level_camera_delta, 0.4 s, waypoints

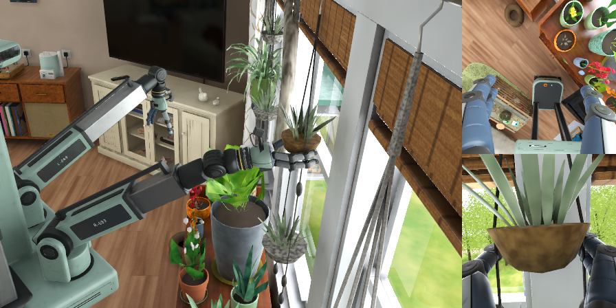R 214 497 954, 97 -23 1, 1 0 -100, 95, tips 0 -57 146, 12 53 146, -12 58 147. L -291 804 1697, 0 100 0, 72 0 -70, 126, tips 0 75 145, 12 -74 147, -12 -74 147. Camera 1258, 2 48 88, 100 -3 0

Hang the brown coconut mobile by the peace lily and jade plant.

R511485614500500512485t500532500i500473500m500475502 L500500500500500500500
